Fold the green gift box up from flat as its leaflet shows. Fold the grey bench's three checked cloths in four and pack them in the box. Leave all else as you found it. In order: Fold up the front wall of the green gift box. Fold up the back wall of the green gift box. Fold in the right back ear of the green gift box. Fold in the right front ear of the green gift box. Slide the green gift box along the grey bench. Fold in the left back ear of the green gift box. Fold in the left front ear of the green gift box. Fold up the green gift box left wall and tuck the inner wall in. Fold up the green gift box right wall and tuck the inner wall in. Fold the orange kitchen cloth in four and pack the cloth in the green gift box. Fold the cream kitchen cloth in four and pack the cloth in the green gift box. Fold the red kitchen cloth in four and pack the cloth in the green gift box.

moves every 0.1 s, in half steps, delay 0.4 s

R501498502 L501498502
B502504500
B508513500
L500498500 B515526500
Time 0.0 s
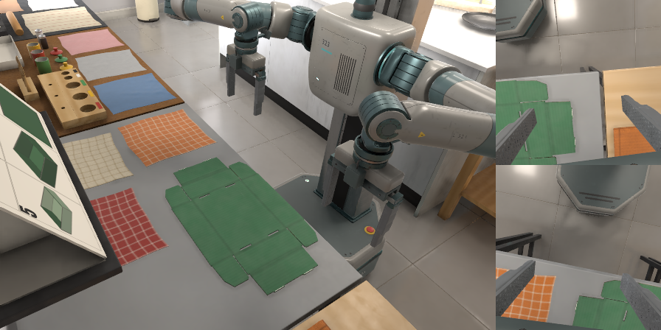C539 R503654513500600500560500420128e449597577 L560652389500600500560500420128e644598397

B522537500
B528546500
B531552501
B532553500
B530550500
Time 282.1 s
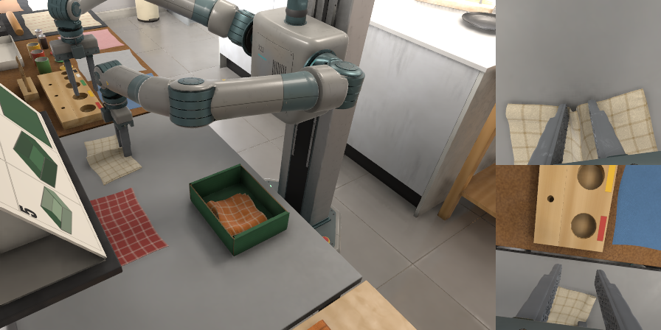C539 R373659532500600500584499554050e404590612 L409691494499600500554500416021e473610439

hold
L502504499
hold
hold
hold
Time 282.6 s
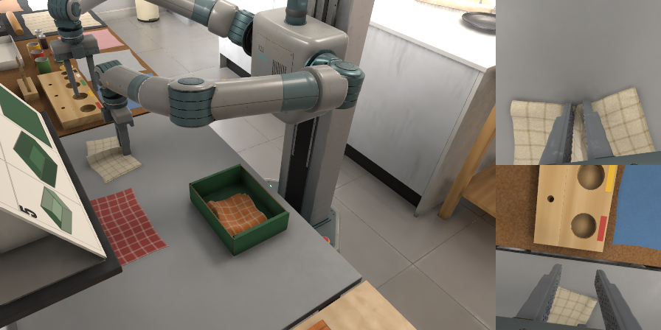C539 R373659532500600500584499554050e404590612 L409691494500600500554500416015e473610439

L504498501
L504494501
L504490501
L502488499500500500525
L502486499
L502488499499500502535
L501490498
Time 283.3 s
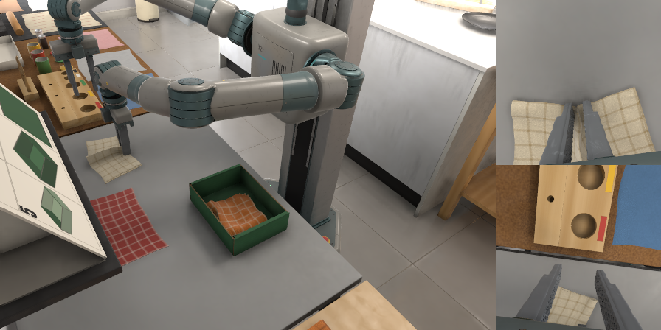C539 R373659532500600500584499554050e404590612 L409690494500600500554500416015e473610439

L497492497
L486492490
L474492482
L462494473
L457498469
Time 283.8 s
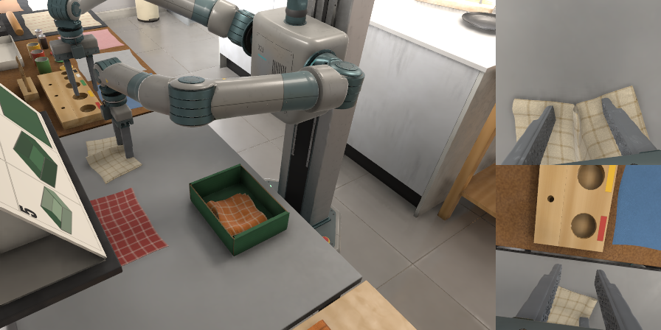C539 R373659532500600500584499554050e404590612 L409688494499600500554500416070e474609439

L458504470500500500500
L464510473
L474512481
L487512488
L495506495
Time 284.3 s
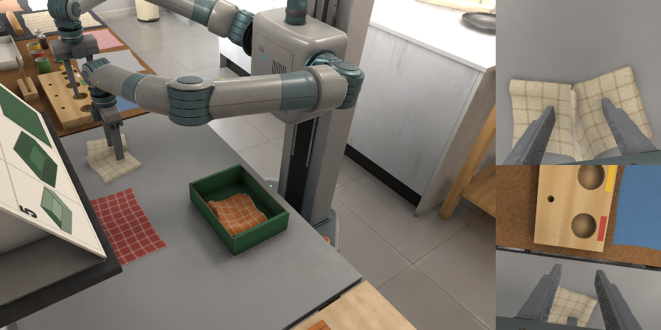C539 R373659532500600500584499554050e404590612 L402688489500600500554500416070e472610441

hold
hold
hold
L500496500500500500496
L497492497500500500490
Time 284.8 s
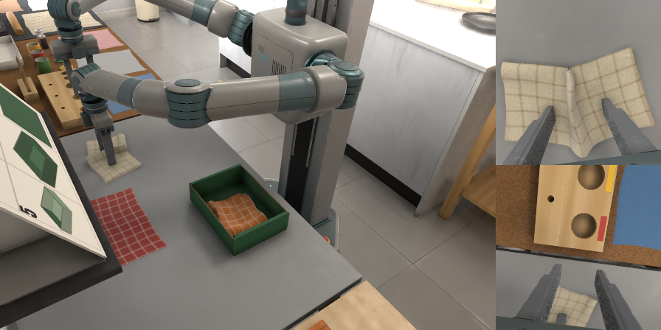C539 R373659532500600500584499554050e404590612 L397690486500600500554500416070e471613443

L495492496
L493496494500500500496
L495500495
L499504498
L501502498
hold
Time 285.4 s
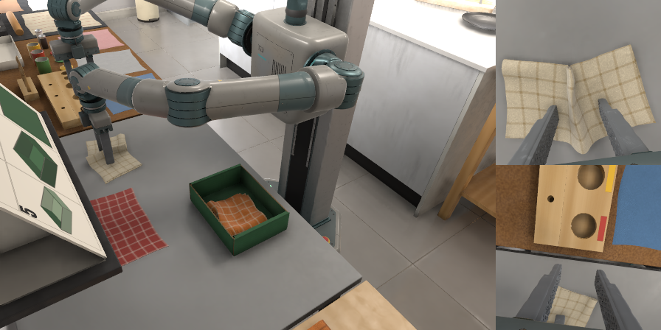C539 R373659532500600500584499554050e404590612 L396689486500600500554500416056e471613444

hold
L502498499500500500486
hold
hold
hold
L504498501499500502486
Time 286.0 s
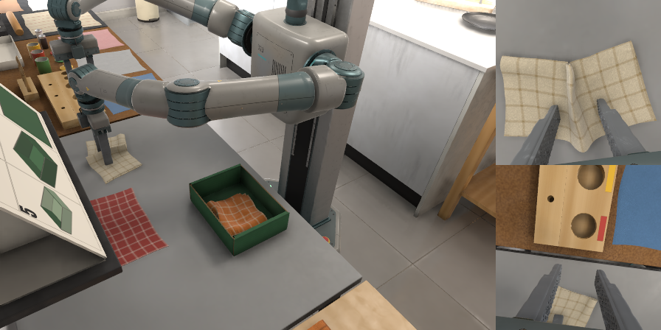C539 R373659532500600500584499554050e404590612 L396690485500600500554500416056e470614445

hold
hold
L502498499
hold
L502498499500500500487
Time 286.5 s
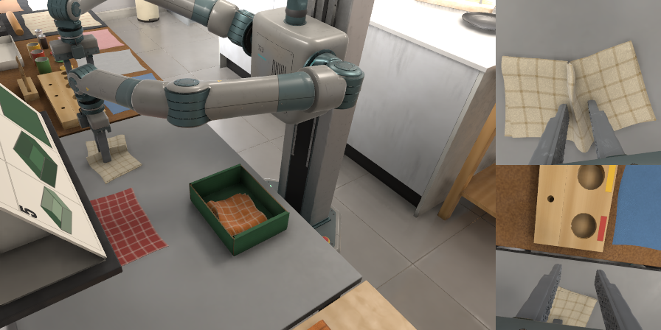C539 R373659532500600500584499554050e404590612 L396690485500600500554500416028e470614445

hold
hold
hold
hold
hold
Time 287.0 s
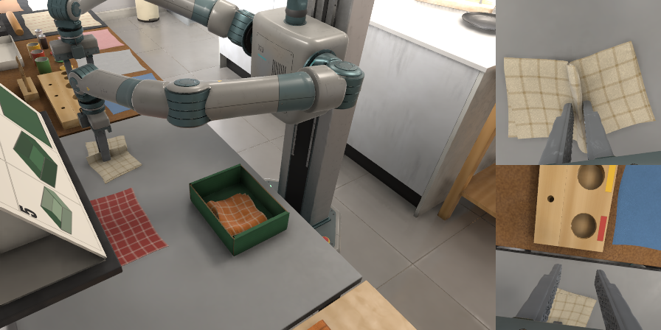C539 R373659532500600500584499554050e404590612 L396690485500600500554500416015e470613445

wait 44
L502498501500500500492
L502498501500500500492
hold
L504498499500500500495
hold
hold
hold
hold
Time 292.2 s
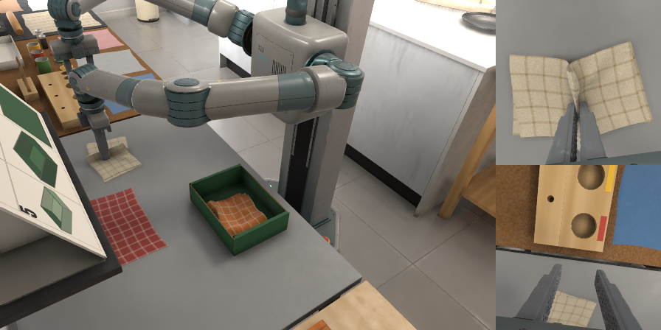C539 R373659532500600500584499554050e404590612 L395690485500600500554500416003e470613445

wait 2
L502486501e498490508
L502472501
L502452501
L502438499
L504428499
L505424497
L509424498
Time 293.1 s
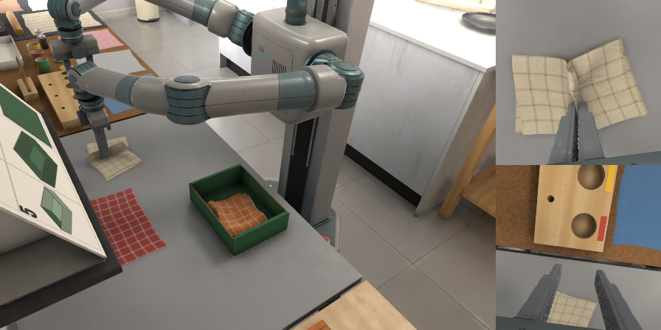C539 R373659532500600500584499554050e404590612 L396688485500600500554500416003e470612445

L511426497e508462500
L518426497e511458497
L520428495e512458495
L524428494e515460492
L527430493e515464490
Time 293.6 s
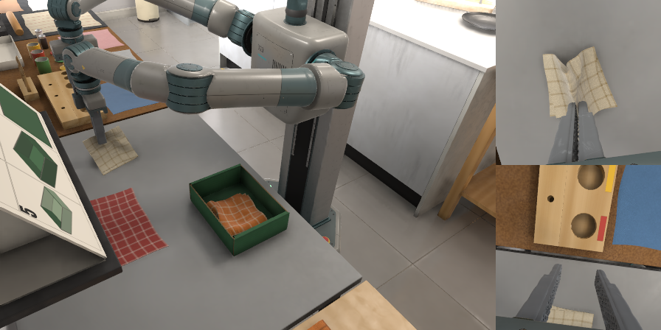C539 R373659532500600500584499554050e404590612 L396673485500600500554500416003e471604445

L525440492e513470491
L520454495
L515474498
hold
hold
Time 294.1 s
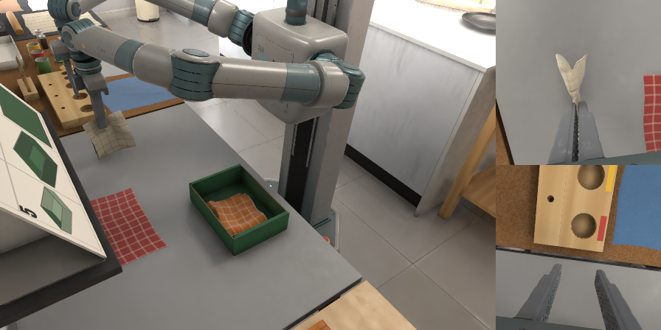C539 R373659532500600500584499554050e404590612 L400658484499600500554500416003e475595443

hold
L502498499
hold
hold
hold
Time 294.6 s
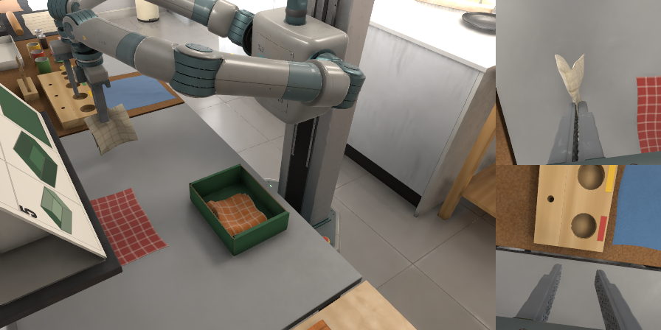C539 R373659532500600500584499554050e404590612 L402654484500600500554500416003e476591441

hold
hold
hold
hold
hold
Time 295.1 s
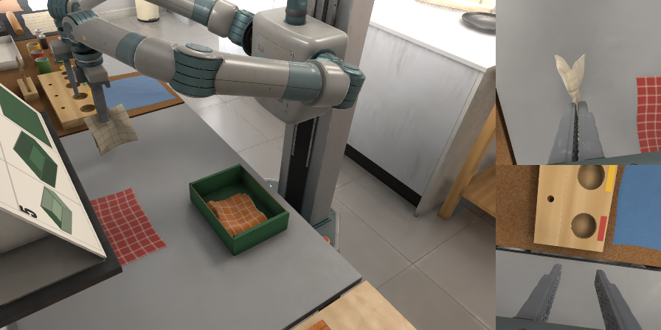C539 R373659532500600500584499554050e404590612 L402654484500600500554500416003e476591441

hold
hold
hold
hold
L521492491
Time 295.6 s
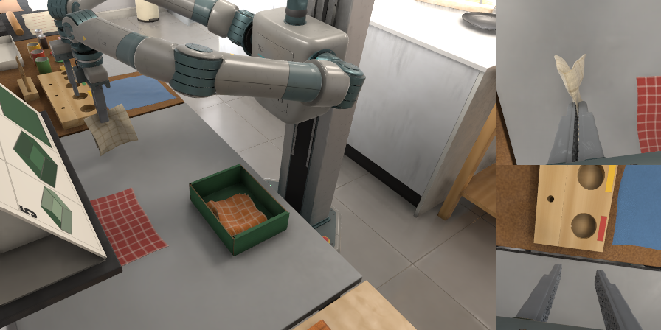C539 R373659532500600500584499554050e404590612 L402654484500600500554500416003e476591441

L540486482
L562480469
L579476461
L593474455e559480421
L601472451502498499500e568478417
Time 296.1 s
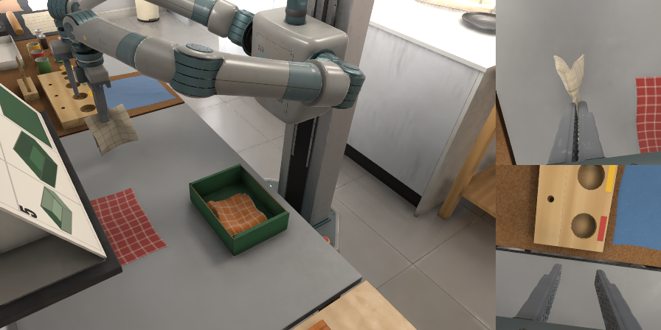C539 R373659532501600500584499554050e404590612 L403654483500600499554500416003e476591441

L605472448e574478419
L607476444
L607480444
L605482442
L605486442498500499500
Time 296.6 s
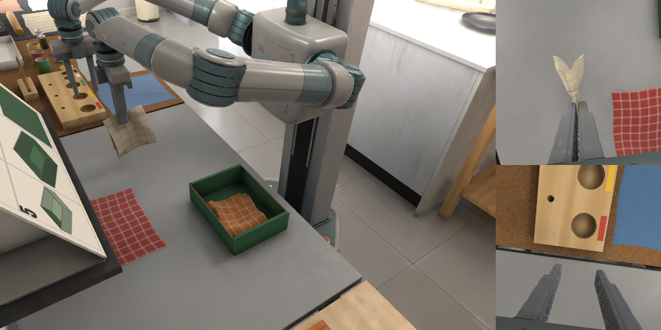C539 R373659532501600500584499554050e404590612 L420649474499600500555501416003e488587425

L605490442
L605492442498500501500e592496436
L605494442
L607494442498500501500
L607496442497500503500
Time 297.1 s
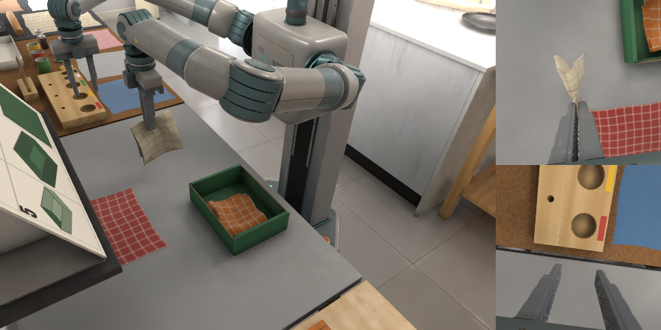C539 R373659532501600500584499554050e404591612 L442645462499600500555501416003e505584408

L606496440
L604496437497498503500
L602496437
L601496434497500503500e618518464
L597496433497500503500e621520469
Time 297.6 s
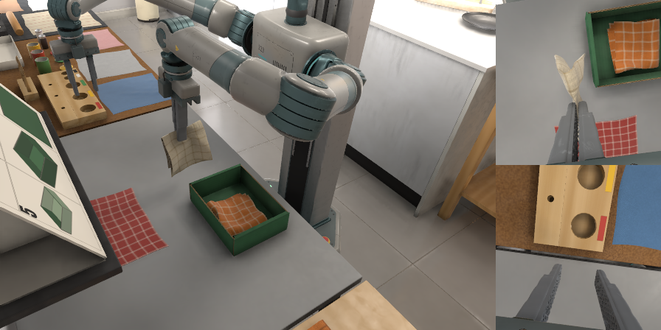C539 R373659532501600500584499554050e404590612 L464644450496600498555501416003e527584395

L596498429497500503500
L596498423497500503500
L595500416495500505500
L589502417494500507500
L581506423494500507500
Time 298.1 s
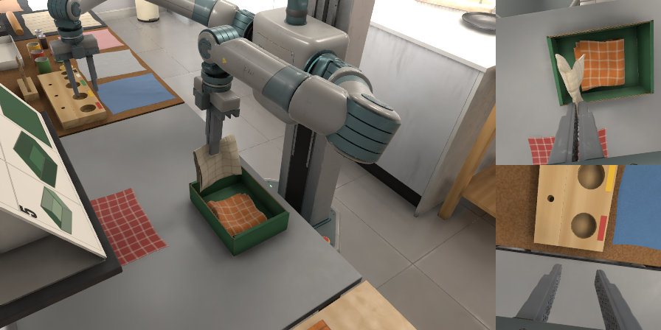C539 R373659532501600500584499554050e404590612 L485644436493600496555501417003e552588385

L559508442
L540510461
L520510481
L509510490
L505506497
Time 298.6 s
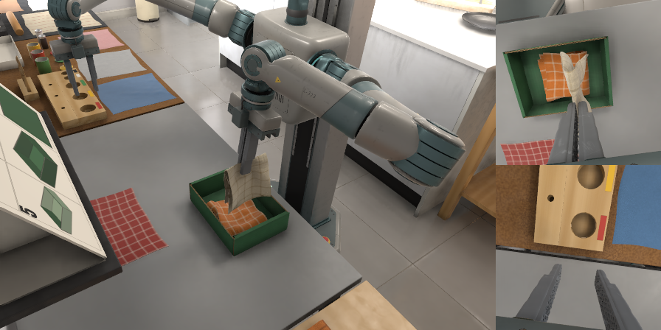C539 R373659532500600500584499554050e404590612 L504644419488599493555501417003e581597382

hold
hold
hold
hold
hold
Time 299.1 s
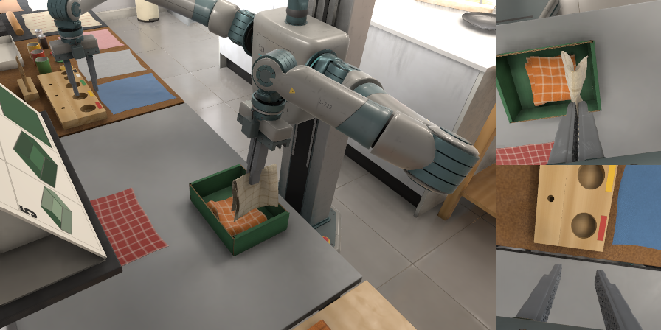C539 R373659532500600500584499554050e404590612 L508647414488599493555500417003e589601382

hold
L499498504
hold
hold
hold
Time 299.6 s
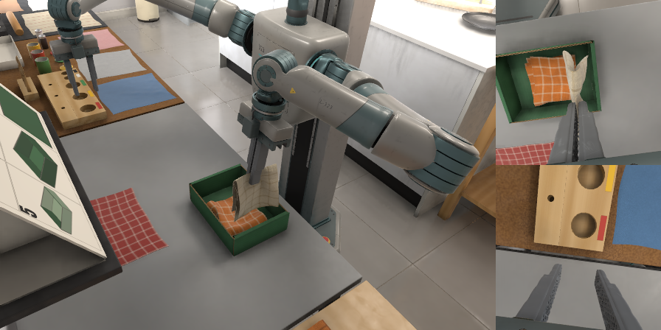C539 R373659532500600500584499554050e404590612 L508647414488599493555500417003e589601382

hold
hold
hold
hold
hold
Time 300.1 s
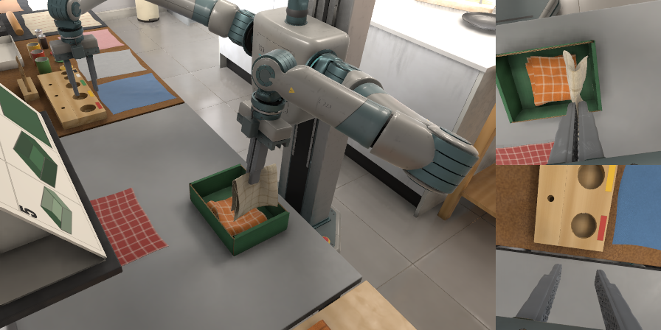C539 R373659532500600500584499554050e404590612 L507647415488599493555500417003e588601382

hold
hold
hold
hold
hold
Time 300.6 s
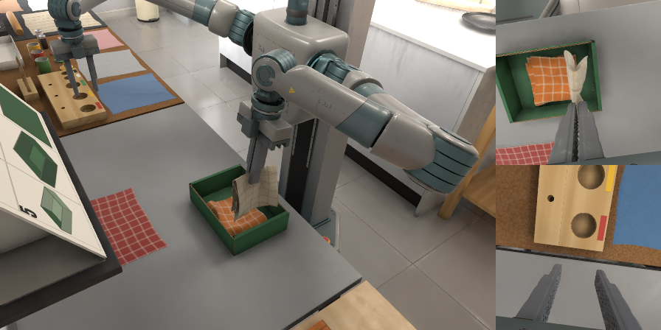C539 R373659532500600500584499554050e404590612 L507647415488599493555500417003e589601382

hold
L498506499
L496514499
L492526498
L492532500
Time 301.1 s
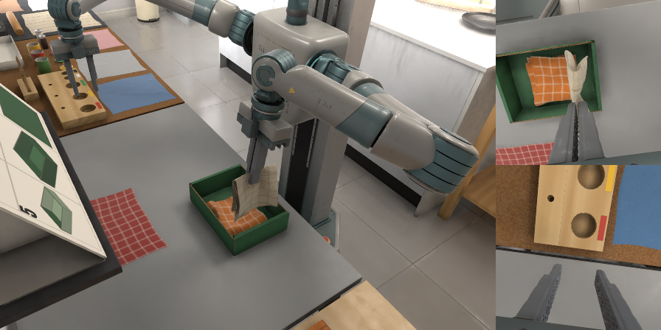C539 R373659532500600500584499554050e404590612 L507647415488599493555500417003e589601382

L491540502496500499500e488504497
L495542505494500498500
L495544509491500495500
L495542511489500493500
L491540516486500490500
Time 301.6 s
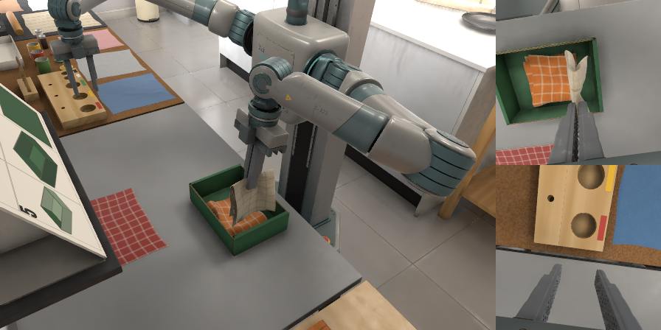C539 R373659532500600500584499554050e404590612 L506651414488599493555500417003e588603382

L488536520482500489500
L487534523480500488500
L487532525479500486500
L485530525481500486500
L485528525481500486500
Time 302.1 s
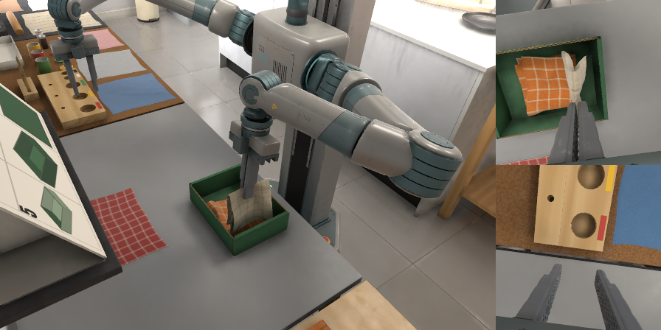C539 R373659532500600500584499554050e404590612 L504661416493599485555492417003e582603381

L484528527482500489500
L484528529482500489500e396492515
L484528529482500489500e397480522
L484526529482500489500e396468530
L484526529482500489500e397460536
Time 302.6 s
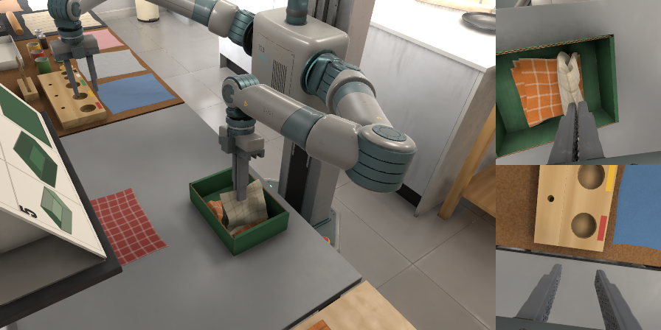C539 R373659532500600500584499554050e404590612 L501668421503596471554474420003e562600381

L484526529484500489500e399460543
L484526527484500489500e401472543
L484526529486500490500e404476546
L484526529486500490500e405478551
L484526529486500490500e407486553
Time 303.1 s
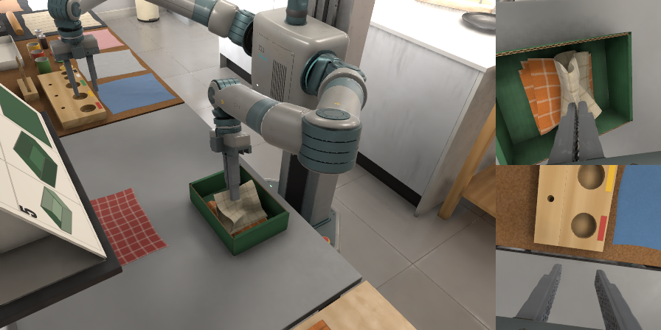C539 R373659532500600500584499554050e404590612 L497674427511591459551460424003e540595386

L485524525486500492500
L485522523488500492500
L489520518491500494500
L492516514493502496500
hold
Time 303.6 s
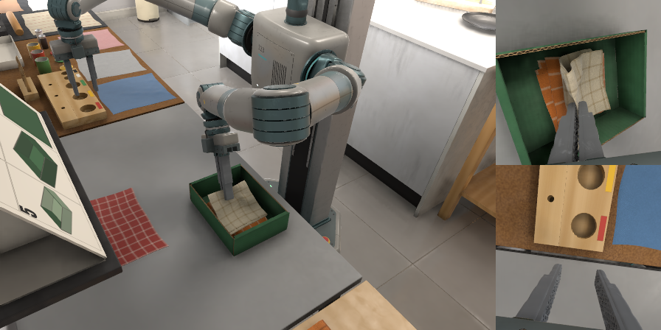C539 R373659532500600500584499554050e404590612 L493680433517584449548448429003e519590397

L501504504
hold
hold
hold
hold
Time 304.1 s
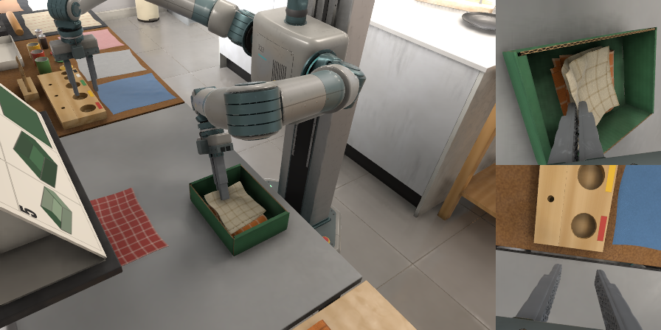C539 R373659532500600500584499554050e404590612 L491684436520580444545442432003e507592404

L502498501
L502498499
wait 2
L502496499502500501514
L502494501
L502490501504500501500
L499488504505500504500
L495482509507500504500
L492476514509498506500
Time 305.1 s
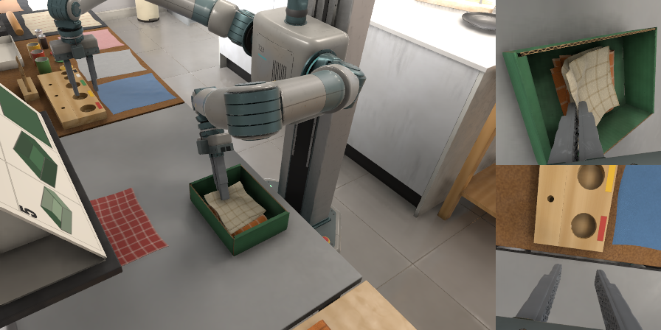C539 R373659532500600500584499554050e404590612 L491684436520581444545442432006e507592404

L488470520511498507500
L488464522512500509500
L488460522516500511500
L490456520517500513500
L491452516521500514500
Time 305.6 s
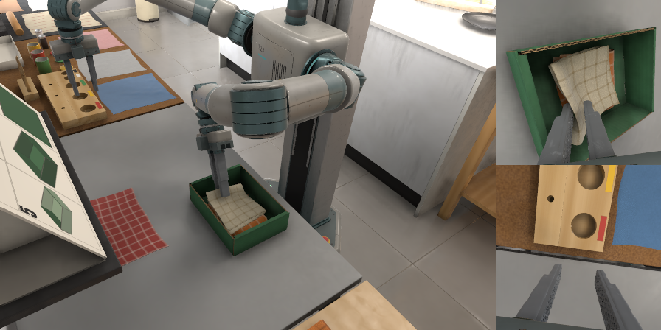C539 R373659532500600500584499554050e404590612 L490681438518583448546446430017e509590402

L495452511523500515500
L498464506516500511500
L501482502509500506500
hold
hold
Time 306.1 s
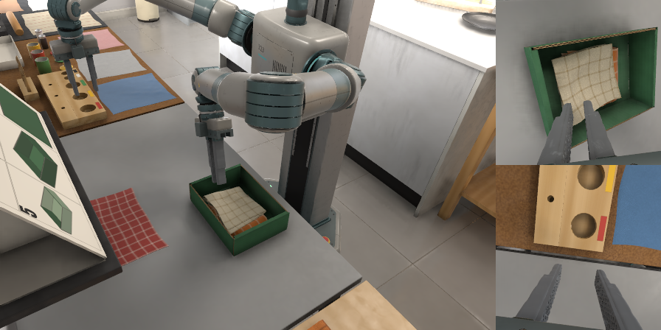C539 R373659532500600500584499554050e404590612 L487672442511590458551458425017e517585400

hold
hold
hold
hold
hold
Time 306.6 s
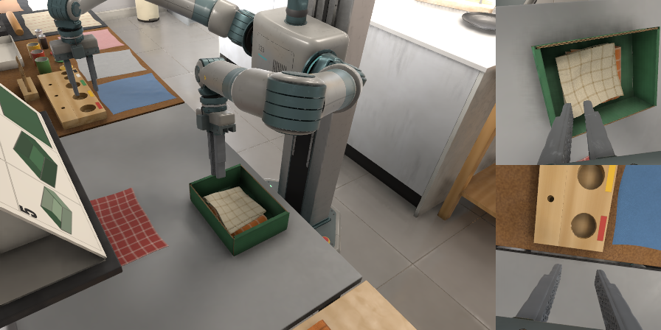C539 R373659532500600500584499554050e404590612 L486668443507593464552466422017e524583396

L502500499
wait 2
R511498484 L497496495502506499503
R520498466e496490468 L490492491507514496506
R531498440e493486448 L481488485512522493500
R535498425e491486433 L477488479517528492504
R541500412e490490423 L472486474519534491500
R544504406e492492415 L469488471520538489504
R547504403e494494409 L467490470520540489500
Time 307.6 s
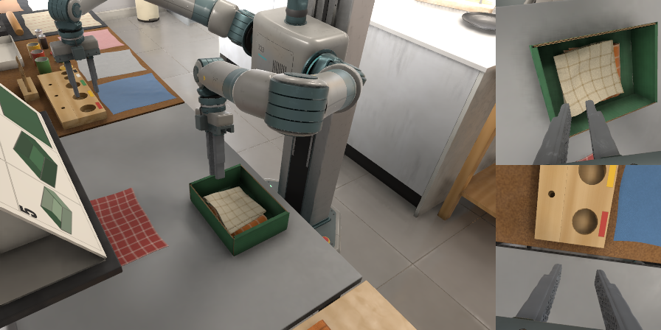C539 R375659529501600500584499554050e403590610 L485668442507594466548467419023e525583396

R547506403e498494410 L465490470520540489504
R547506403e500496411 L465492470519540491500
R549508404e503498407 L465496468519540491500
R549510405e505500406 L463498467516542494500
R549510405 L462500465513544499505
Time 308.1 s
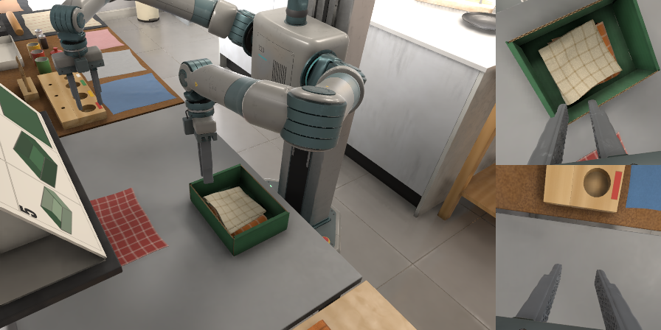C539 R383660510500600501584499554050e402587595 L479666436507597478523477405035e532587391

R548510407 L460502464510544503500
R548512407498502499500 L460504464510544503500
R548514407e515510407 L461506462510544503500e504520495
R548518407e520512404 L461508462510546503505
R548520407e524512403 L459510462509546505500
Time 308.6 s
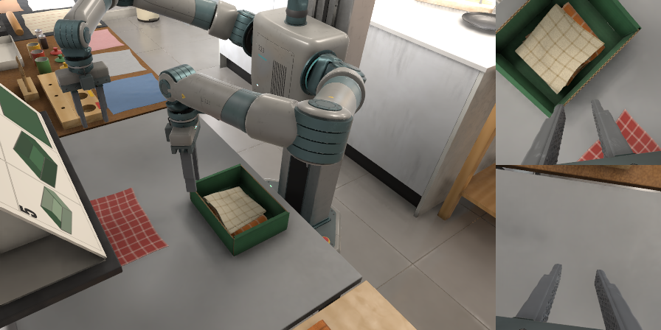C539 R393662489500600501584499554050e403586575 L470665429507599488492489401040e535592389

R550528408 L459510462509546505500
R550534408 L457512461510544503500
R550540408 L453516460510544503504
R547544411e534536406 L448526457508546502500
R545548417e536536412 L443538451505546504500
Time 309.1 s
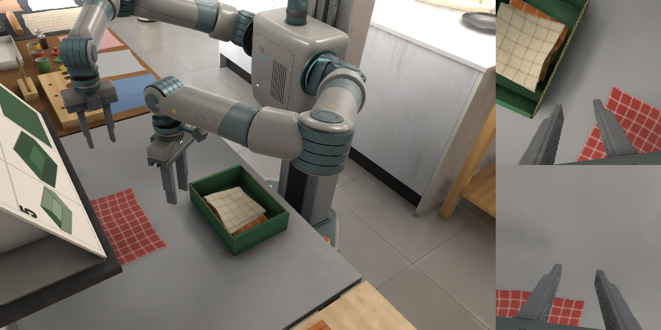C539 R403666469501600501584499554050e406587556 L462667420503600494460496408045e536597387

R541554424 L436558445503546503500
R537560431 L435576443499544502503
R528566443 L446580456499540502500
R521566460 L462574471498534501500e464540511
R512554478 L483556487498522501500
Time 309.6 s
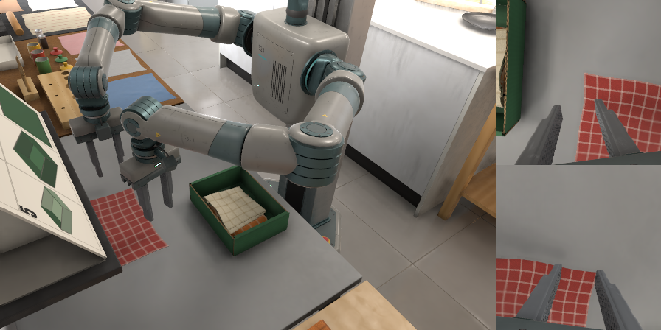C539 R413675450501600501584499554050e413594536 L451673411501600501432501427049e533603387

R506538493 L493540496
R502522501 L500524500
L499516502
R499504502
R501500502 L501502502
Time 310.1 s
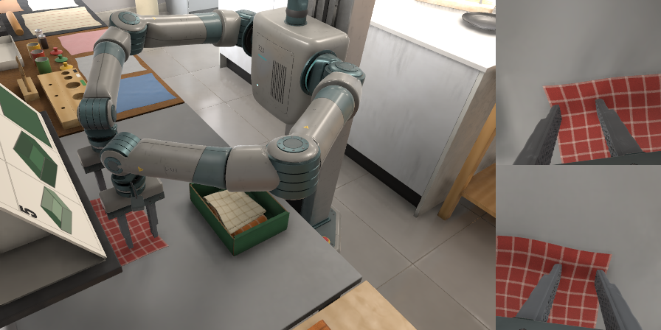C539 R418688439501600501584499554050e418603524 L442688403501600501416501446052e525612389

hold
hold
hold
hold
hold
R498498506
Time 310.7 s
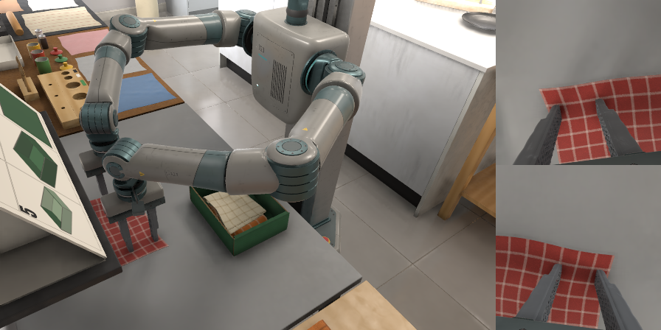C539 R418691439500600500584500554050e418605523 L442691403500600500416500446052e525614389

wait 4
R501500502
hold
R501502502
hold
R503502505 L503502505
R506502508 L506502508
R511502513 L511502511
R518502519 L518502517
R522502525 L523502523
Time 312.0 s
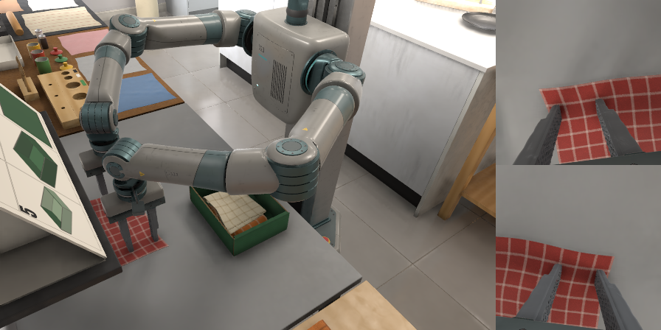C539 R418691440500600500584500554050e418605523 L442691403500600500416500446052e525614389

R528502528 L528502528
R531502531 L533502532
R532502534 L534500534
R536502537 L536502537
R536502537 L536502537
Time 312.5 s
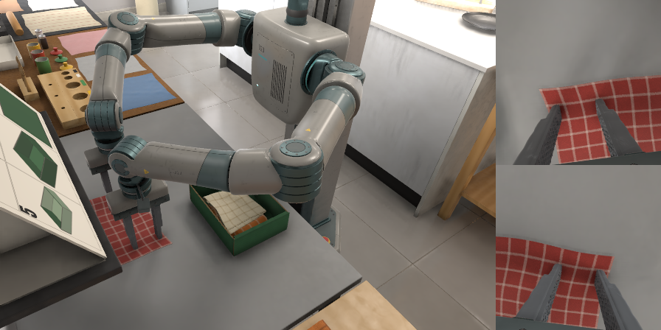C539 R421691443500600500584500554050e417604525 L444691405500600500416500446052e527614388

R536502537 L538502537
R536502537 L536502535
R534502534 L535502532
R531502531 L531502531
R526502528 L528502528
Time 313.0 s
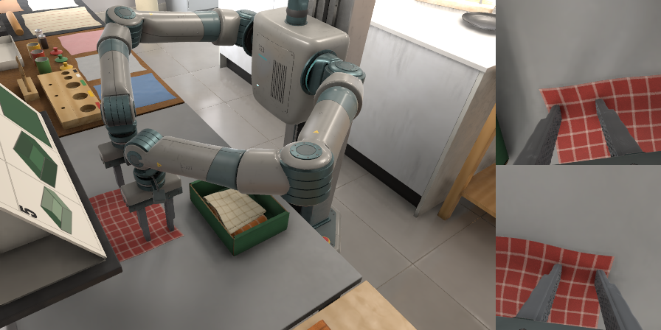C539 R427691449500600500584500554050e414602530 L451691412500600500416500446052e531614386

R521502522 L523502523
R514502516 L516502517
R509502511
hold
hold
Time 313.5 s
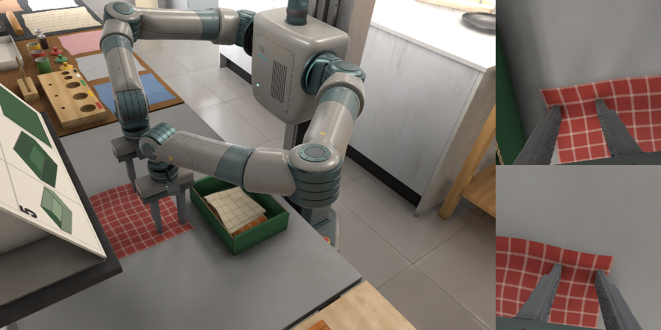C539 R434691455500600500584500554050e412600534 L457691418500600500416500446052e535614385

hold
R501498504 L503498503
R499492504 L503492503
R499484504500502500500 L501484502500502500500
R494476500 L496476499
R476472489 L477470487
R455472475 L455472475
R433482463 L433482463
